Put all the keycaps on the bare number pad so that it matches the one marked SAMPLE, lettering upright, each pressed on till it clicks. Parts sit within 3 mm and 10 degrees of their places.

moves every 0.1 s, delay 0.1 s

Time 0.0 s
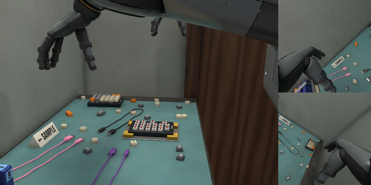C515 R528518533500600500404500529096t517487622i529606624m506607625r482607621e637467497 L456532430501600500596499471096t517513622i529394623m506393625r482393621e496491335

hold
Lm500502500
Lm500519499r501511502
Lm500544486r504542495
Li500501500m500556464r505563468
Lm500543457r504553450
Lm500520468r501526456
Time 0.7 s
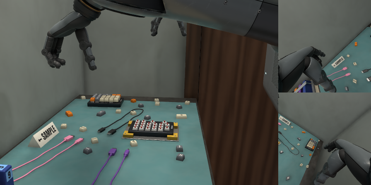C515 R528518533500600499404500529096t517487622i529606624m506607625r482607621e637467497 L456532430501600500596499472076t517513622i529395624m506446601r487448605e496491335

hold
Lm500502494r500501493
Lm500500495r500500495
Rm500498500 Lr500499496
Rm500481499r501490501 Lr500499497
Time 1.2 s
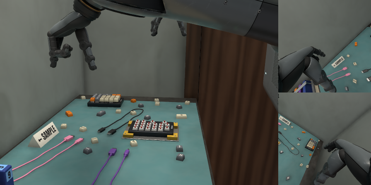C515 R528518533500600499404500529096t517487622i529606624m506607625r482607621e637467497 L456532430501600500596499471070t517513622i529395624m506457576r487461569e496491335

Rm500456486r504458495
Ri500499500m500444464r505437468
Rm500457457r504447448
Rm500480468r501475453
hold
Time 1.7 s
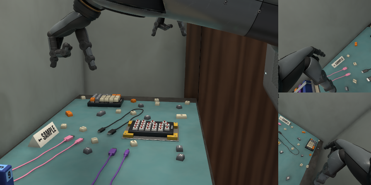C515 R528518533500600499404500529072t517487622i529605624m506546587r487541582e637467497 L456532430501600500596499471071t517513622i529395624m506456575r487460567e496491335

Rm500498494r500500492
Rm500500495
L501500500
L503501501502500499500
L506501504504499496500
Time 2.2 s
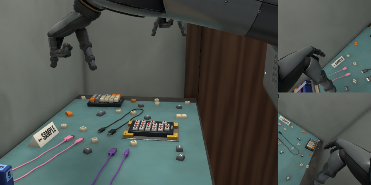C515 R528518533500600499404500529071t517487622i529605624m506544575r487540567e637467497 L457533430501600500596499471071t517513622i529395624m506456575r487460567e496491335

L510502506506498494500e500500500
L514502509509497491500e501498498
L518502511511496488500e501499496
L521502513513494486500e501501495
L525500514516492483500e501501495
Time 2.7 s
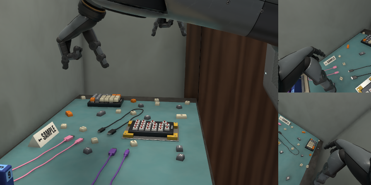C515 R528518533500600499404500529071t517487622i529605624m506544575r487540567e637467498 L465534435517597515596487476071t517513622i529395624m506456575r487460567e497491333

L527497516517490479500e502500492
L529493517518489476500e502500492
L530488518520487473500e502503491
L529483518520484469500e502503491
L526479518520481465500e502503491
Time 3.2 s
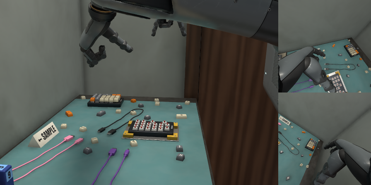C515 R528518533500600499404500529071t517487622i529605624m506544575r487540567e637467498 L481529445547572551587453487070t517513622i529395624m506456575r487460567e497491330

L521474517520478462500e502504491
L515469514519476458500e503503490
L508467512518475455500e503503490
L498466509516473452500e504502488
L488467506515472449500e504502489
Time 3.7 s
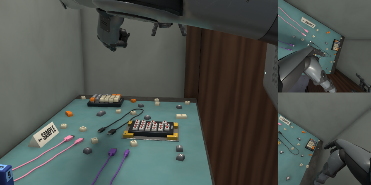C515 R528518533500600499404500529071t517487622i529605624m506544575r487540567e637467498 L489511455547510588535407492071t517513622i529395624m506456575r487460567e499492325

L478470502514471446500e504503489
L470475497512471444500e504504488
L463483492511470442500e505504487
L457493488510470440500e505502489
L453501487510469439500e504503491
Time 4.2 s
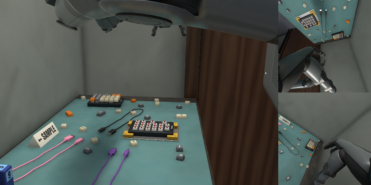C515 R528518533500600499404500529071t517487622i529605624m506544575r487540567e637467498 L472497454481474595447421468071t517513622i529395623m506456575r487460567e501493319

L451508488510467438500e502504494
L452517490509466436500
L457527489509465436500
L465537487508464437500
L475546484506465439500
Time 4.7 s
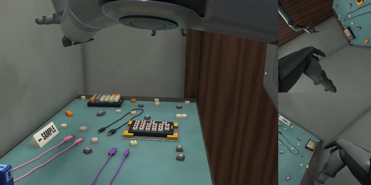C515 R528518533500600499404500529071t517487622i529605624m506544575r487540567e637467498 L445508448425527561440510421071t517513622i529395623m506456575r487460567e501494318

L485550483505466442500e498502503
L496550485503466447500e496504507
L505544491500469454500e495503510
L510532499498473465500e494501514
L514522505496477473500e493500518
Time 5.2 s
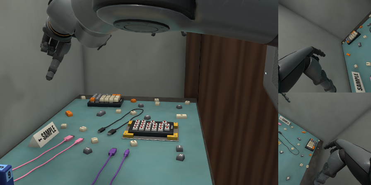C515 R528518533500600500404500529071t517487622i529605624m506544575r487540567e637467498 L442535440460588524522535409071t517513622i529395623m506456575r487460567e500494321

L515517506495480478500
L515514504495482482500
L514512502495484485500
L513509502495486488500
L512507502496488490500
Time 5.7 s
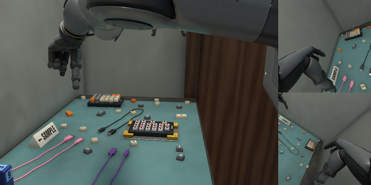C515 R528518533500600500404500529071t517487622i529605624m506544575r487540567e637467497 L451544441489599506561512421071t517513622i529395623m506456575r487460567e497494330

L511506501497491492500
L508504500497494495500
L505502499498496497500e499502503
L502501500499498498500e499503502
L501501500
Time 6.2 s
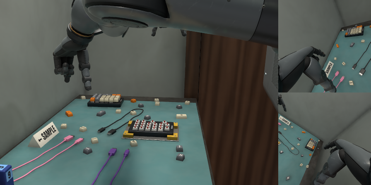C515 R528518533500600499404500529071t517487622i529605624m506544575r487540567e637467498 L456547441500600500571500430071t517513622i529395623m506456575r487460567e496494334

hold
hold
R500503499t500502501i499494502 L501502499500502501500t500498501i499506502
R499507499t500507502i499487502 L501504498500504501500t500493502i499513502
R498514498501501500500t500511502i499484499 L502508496500509500500t500489502i499516499
R497521497501502500500t500510501i499489497 L503511494500513500500t500490501i499511497
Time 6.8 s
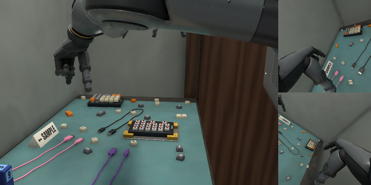C515 R528520533500600499404500529066t517489623i528599625m506544575r487540567e636467498 L456548440499600500569500428065t517511623i528401625m506456575r487460567e496495334

R496527497500503500500t500511499i499491491 L504514492500517500500t500489499i500509491
R495530496t500510493i499489485 L504516491500519500500t500490493i499511485
R495531496500502500500t500511488i499489487 L505517492500520500500t500489488i499511487
R495532497500503500500t500512485i499490492 L505518492499520499500t500488485i499510492
R495532496500503500500t500511489i499491498 L504517491499520499500t500489489i499509498
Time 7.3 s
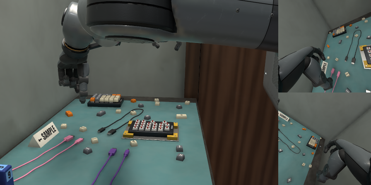C515 R526534531500600500405500533036t517508618i527577611m506544575r487540567e633465499 L458555437499600500544501410036t517492618i527423611m506456575r487460567e497498328

R495531496500503500500t500511494i499495500 L504517491500520500500t500489494i500505500
R495531496500503501500t500508499 L505517491500520500500t500491498i500504500
R495531497500502501500t500501499i500497499m500500499r500500499 L505517491500519500500t500499500i500503500m500500499r500500499
R495531496500502500500t500499500i500498500m500500501 L505517492500520500500i500502500m500500501
R495531496500503500500t500501500m500500501 L505517492499520500500t500499500m500500501
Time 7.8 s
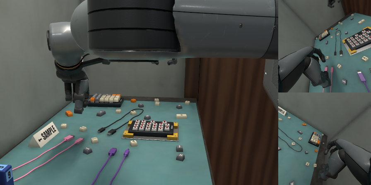C515 R523551530500600500407500538019t517522608i526570609m506544575r487540567e626465503 L461564432499600500509500400017t517478607i526431609m506456575r487460567e497504326

R495531497t500503500 L505518491499520499500t500497500m500500501
R495530497500502501500t500501500 L504517491499520499500t500500499i500501500
R496531497500503501500t500502499i500497499m500500498r500500499 L504515491500520500500t500498499i500503499m500500498r500500499e499509506
R496530497500503500500t500502500i500500501m500500499r500500501 L505514492500520500500t500499500i500501500m500500499r500500501
R495525497500502500500i500499500r500501500 L505510492499518500500t500496500i500502500m500500498r500500499
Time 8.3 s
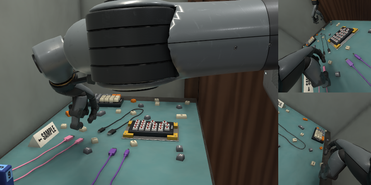C515 R520568528500600500409500542017t517523607i526567609m506544575r487540566e621474513 L463573427500600500472500404016t517478607i526433609m506456575r487460566e496511328

R495519498500502500500i500502500r500500501 L504508493499515500500t500499501i500498501m500500501r500500501
R497515498i500501500 L502509495500511500500
R499513499500501501500 L502512497500507499500
R500510500 L501511498
R500506500 L500506500
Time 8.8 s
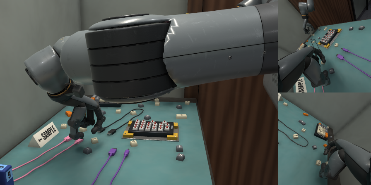C515 R518579527500600500411500545015t517525608i526568609m506544574r487540567e617483518 L465579424500600500449500414014t517476608i526432609m506456575r487460567e496515331

R500503500 L500503500
hold
hold
hold
R500500501
R500502502
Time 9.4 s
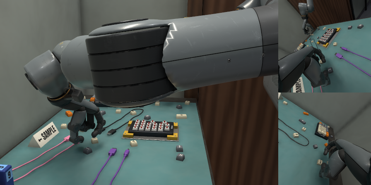C515 R518580527500600500411500545015t517525608i526568609m506544574r487540567e617484519 L465581424500600500449500414015t517476608i526432609m506456575r487460567e496516331

R500505502
R500506501
R500505500
R500505500500501500500
R500505500
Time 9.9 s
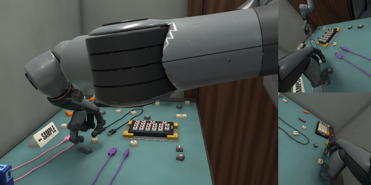C515 R518583527500600500411500545015t517525608i526568609m506544574r487540567e616486520 L465581424500600500449500414015t517476608i526432609m506456575r487460567e496516331

R500506500
R500506500
R500506500
R500505500
R500505500
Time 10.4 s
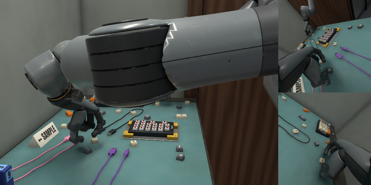C515 R518586528500600500411500546015t517525608i526568609m506544574r487540567e616488521 L465581424500600500449500414015t517476608i526432609m506456575r487460567e496516331

R501504500
R501503500
R500503500
R500503500
R500503500
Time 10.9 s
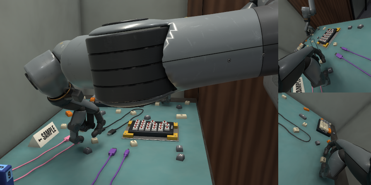C515 R518588527500600500411500546015t517525608i526568609m506544574r487540567e615490521 L465581424500600500449500414015t517476608i526432609m506456575r487460567e496516331

R500502500
R500502500
R500503500
R500503500
R500503499
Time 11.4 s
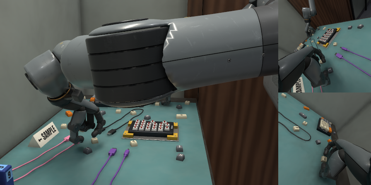C515 R518590528500600500411500546015t517525608i526568609m506544574r487540567e615491522 L465581424500600500449500414015t517476608i526432609m506456575r487460567e496516331

R500502499
R500502500
R500500500
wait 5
R500499501
R499498502500499499500t500503500i500497500
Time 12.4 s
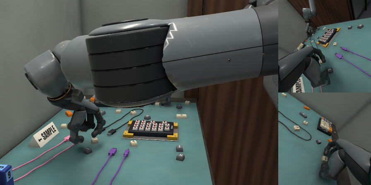C515 R518590527500600500411500546015t517525608i526568609m506544574r487540567e615491522 L465581424500600500449500414015t517476608i526432609m506456575r487460567e496516331

Rt500505500i500495500
hold
Ri500495500
Ri500495500
Rt500501500i500495500
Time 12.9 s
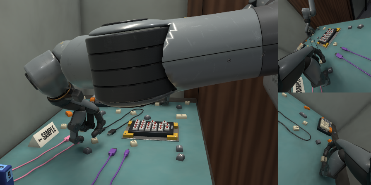C515 R518590528501600500411501545008t517529608i525563609m506544574r487540567e615491522 L465581424500600500449500414015t517476608i526432609m506456575r487460567e496516331

Rt500502500i500495500
Rt500499500i500499500
Rt500501499i500498498m500500499r500500498
Rt501502499i500498498m500500497r500500497
R500499500t501504498i500496498
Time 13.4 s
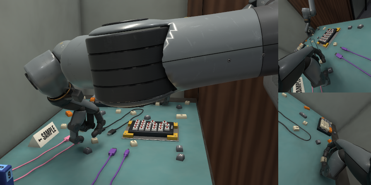C515 R518590528501600500411501545005t517529608i525558609m506544574r487540566e614491522 L465581424500600500449500414015t517476608i526432609m506456575r487460567e496516331

R500496500m500500497r500500497
R500491500t500504499m500500497r500500497
R500486499m500500497r500500497
R500483499m500500497r500500497
R500488500m500500497r500501498
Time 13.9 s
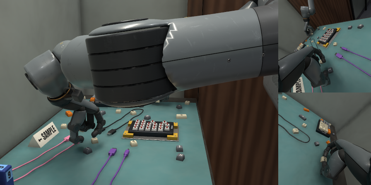C515 R518585528501600500411501545005t517530607i525558609m506544569r487540561e615489521 L465581424500600500449500414015t517476608i526432609m506456575r487460567e496516331

hold
hold
Rr500501499
R500498500
R500491498500498501500
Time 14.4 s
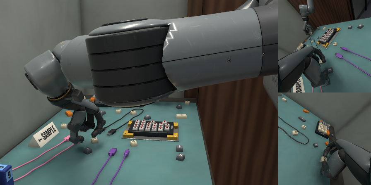C515 R518583528501600500411501545005t517530607i525558609m506544566r487541559e616487520 L465581424500600500449500414015t517476608i526432609m506456575r487460567e496516331

R500484495500494501500
R499482492500489501500
R499484488500484500500
R498490485500480500500
R498497483500477500500
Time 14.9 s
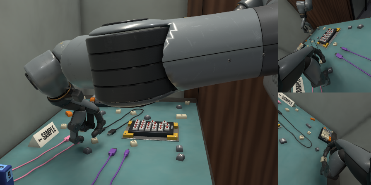C515 R517576524500600500404500527005t517530607i525558609m506544566r487542559e618481517 L465581424500600500449500414015t517476608i526432609m506456575r487460567e496516331

R498499482500476500500
R498500483500476500500
R498500483501476500500
R498500483501476500500
R497500482500475500500
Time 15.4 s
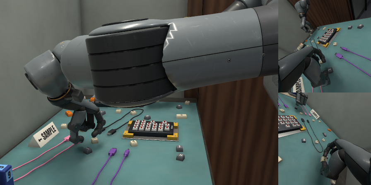C515 R516576515500600500401500483005t517530607i525558609m506544566r487542559e617481518 L465581424500600500449500414015t517476608i526432609m506456575r487460567e496516331

R498500482500475500500
R498500482500475500500
R498500481500476500500
R497499481500476500500
R498499483500476500500
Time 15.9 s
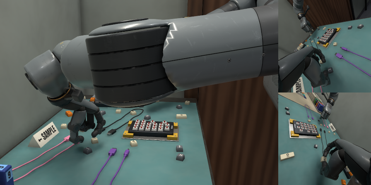C515 R514576504500600500419500441005t517530607i525558609m506544566r487542559e613488521 L465581424500600500449500414015t517476608i526432609m506456575r487460567e496516331

R498500483500475500500
R498501482500475500500
R497500482500476500500
R497500482500476500500
R498500482500476499500
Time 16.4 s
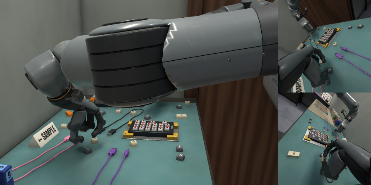C515 R513576495499600500454500411005t517530607i525558609m506544566r487542559e606498525 L465581424500600500449500414015t517476608i526432609m506456575r487460567e496516331

R498499483500476500500e479516502
R498500482500476500500
R497500482500476500500
R498500482500476500500
R498500482501477500500
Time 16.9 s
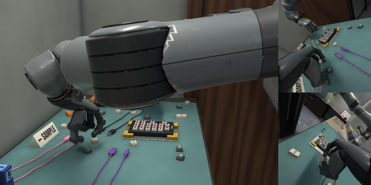C515 R511575485499600500498499400005t517530607i525558609m506544566r487542559e595508526 L465581424500600500449500414015t517476608i526432609m506456575r487460567e496517331

R498500482501477500500
R497500482500476500500
R497500482500476500500
R498500482500476500500
R498500481500476500500
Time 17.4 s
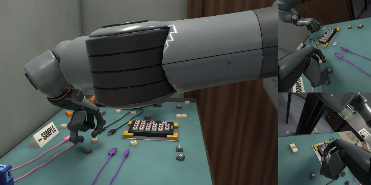C515 R510575476499600500541500409005t517530607i525558609m506544566r487542559e581516524 L465581424500600500449500414015t517476608i526432609m506456575r487460567e496517331

R498500481500476500500e472506489
R498500482501476500500e473505488
R498500482501476500500
R498500481500476500500
R498500482500476500500
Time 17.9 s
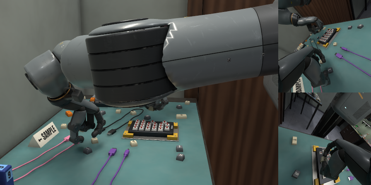C515 R509576466500600500577500436005t517530607i525558609m506544566r487542559e567521518 L465581424500600500449500414015t517476608i526432609m506456575r487460567e496516331

R499500483500479500500
R499501486500482500500e481496489
R499506490500487500500e485491492
R499511494500492500500
R500511497
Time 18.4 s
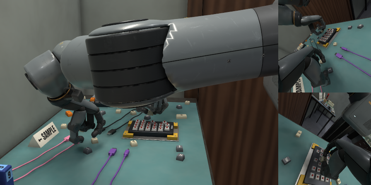C515 R507577459500600500594500465005t517530607i525558609m506544566r487542559e556521512 L465581424500600500449500414015t517476608i526432609m506456575r487460567e496516331

R500507499500499501500
hold
R501500500
hold
hold
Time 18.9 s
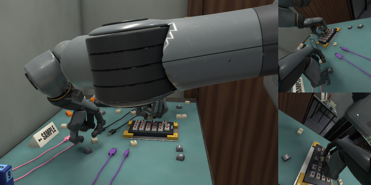C515 R507580458499600500594501467005t517530607i525558609m506544566r487542559e555522511 L465581424500600500449500414015t517476608i526432609m506456575r487460567e496516331

R498500500
R496501499500499499500
hold
R499502499
R500504500
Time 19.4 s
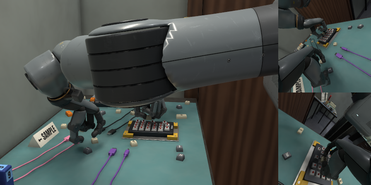C515 R506580458500600500595500468005t517530607i525558609m506544566r487542559e554522510 L465581424500600500449500414015t517476608i526432609m506456575r487460567e496516331

R500506500
R500505500
R500503500
R500502500
R500502500t501502499
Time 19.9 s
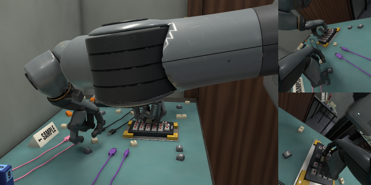C515 R506582458500600500595500467005t517530607i525558609m506544566r487542559e554523510 L465581424500600500449500414015t517476608i526432609m506456575r487460567e496516331

Rt500501500i500499500
Rt500499500i500501500
Rt500498500i500502500
Rt500498500i500502500
Rt500497500i500503500
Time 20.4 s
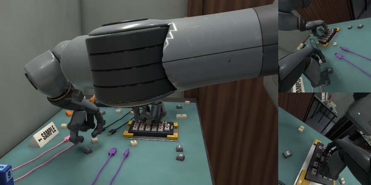C515 R506583458500600500595500468007t517529607i525560609m506544566r487542559e554524510 L465581424500600500449500414015t517476608i526432609m506456575r487460567e496516331

Rt500499500i500504500m500500503r500499502
Rm500500504r500499503
Rt500501500r500499503
hold
hold
R501495500
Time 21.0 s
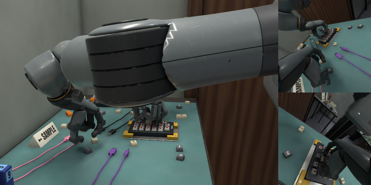C515 R506583458500600500595500468010t517528607i525564609m506544570r487541562e554524510 L465581424500600500449500414015t517476608i526432609m506456575r487460567e496516331

R500491500
R495492500m500500502r500500502e496492499
R491496500m500500503r500500503e492491496
R490499499m500500503r500500504e493492496
R492502500m500500503e494494496
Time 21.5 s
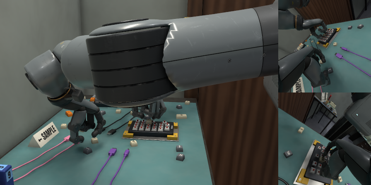C515 R504580458500600500595500467009t517528607i526564609m506544572r487540564e553521509 L465581424500600500449500414015t517476608i526432609m506456575r487460567e496516331

R496504500
R499505500
R500504500
R500502500
R500497500
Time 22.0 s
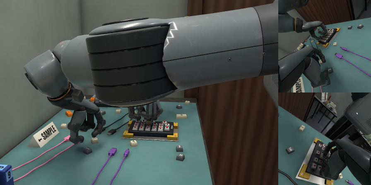C515 R502581458500600500595500468009t517528607i525564609m506544575r487540566e551520508 L465581424500600500449500414015t517476608i526432609m506456575r487460567e496516331

R500491501
R503485506500498500500
R508484512500496500500e508488509
R516490524500493500500e514480514
R522497536500490500500e523480519
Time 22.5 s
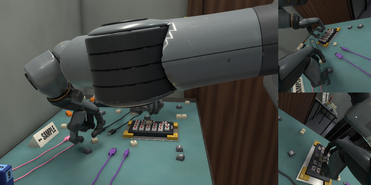C515 R504576460500600500595500470009t517528607i526564609m506544575r487540566e553517510 L465581424500600500449500414015t517476608i526432609m506456575r487460567e496516331

R528500545500487500500e532485522
R532501551500485500500e538488522
R533500553501485500500e540487520
R533500553501485500500e542487517
R533500553501484499500e541484513
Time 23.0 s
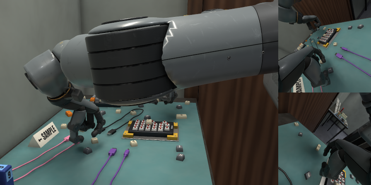C515 R519576484499600500600501493009t517528607i526564609m506544575r487540566e570508521 L465581424500600500449500414015t517476608i526432609m506456575r487460567e496516331

R532500552501484499500e542482510
R529503547501486500500
R525507541501488500500
R518511530501491500500
R511513518500495500500
